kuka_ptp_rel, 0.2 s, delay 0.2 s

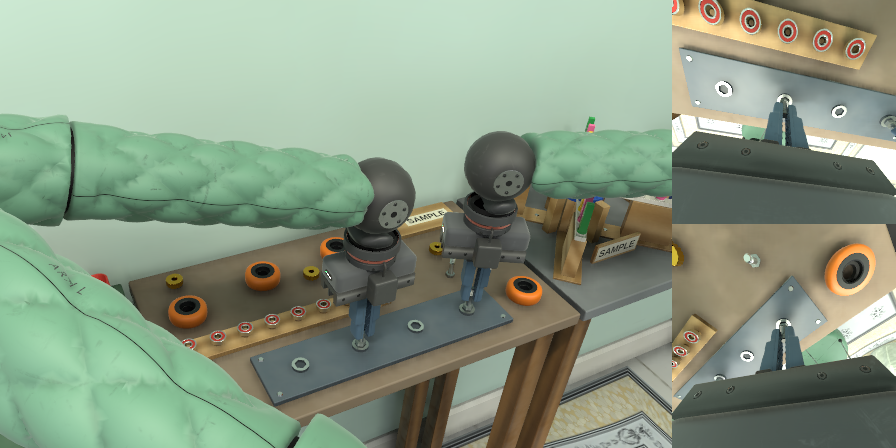R joints 92 24 -92 113 91 -88 97, 628 72 48, 0 0 -100, -13 -99 0, 6. L joints 119 57 -123 133 96 -74 92, 559 239 47, 0 0 -100, 36 -93 0, 6. Torso joints 465. Camera -78 365 667, 81 -10 -57, -9 -99 6

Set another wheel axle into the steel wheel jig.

R: PTP_REL {A1 -0.15, A2 -0.02, A3 -0.10, A4 -0.06, A5 -0.18, A6 0.09, A7 -0.03}
R: GRIP(0.0)
L: PTP_REL {A1 -0.15, A2 -0.02, A3 -0.04, A4 0.01, A5 -0.17, A6 0.09, A7 0.07}
L: GRIP(0.0)
